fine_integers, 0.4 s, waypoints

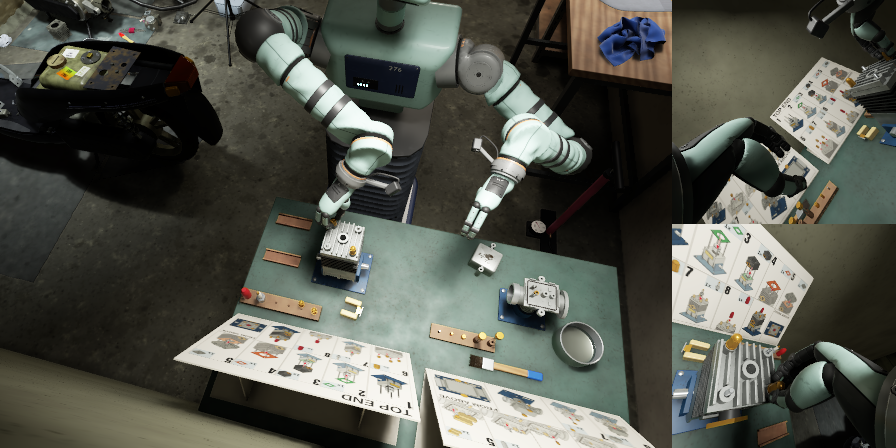R 541 -17 204, -1 0 -100, 75 -67 -1, 9, tips 10 28 105, 20 50 105, 5 48 106. L 508 261 241, 41 -13 -90, -86 26 -43, 37, tips 12 -14 105, 17 -64 105, 4 -64 106. Base. Camera 933 94 969, -45 -12 -89, -24 97 -1
54059,-1691,20374,-28637,-12815,123,861,1049,2817,10455,1984,5029,10494,497,4846,10567,50831,26101,24128,-16896,22734,-5242,3722,1245,-1432,10477,1719,-6408,10547,356,-6421,10554,0,0,0

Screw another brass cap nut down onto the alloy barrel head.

54128,-1759,20469,-20304,-23970,68,2115,1195,2184,10410,1984,5488,10492,493,5656,10469,50833,25971,24167,-16886,22729,-5213,3709,1228,-1429,10479,1716,-6417,10545,358,-6428,10550,4,4,3
